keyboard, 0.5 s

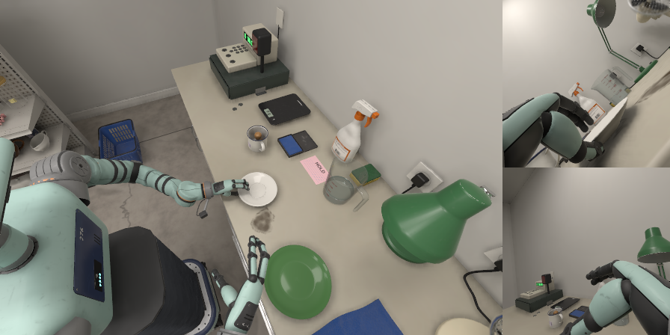R -40 447 107, -34 38 86, 76 -43 48, 81, tips 13 -10 103, 18 89 104, 3 90 105. L -43 730 413, 73 65 18, -63 76 -16, 26, tips 13 -19 104, 18 -58 105, 4 -57 106. Camera 757, -2 82 58, 100 2 0

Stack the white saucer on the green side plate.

L> x7 thumb 0 3 0 index 0 6 0 middle 0 9 0
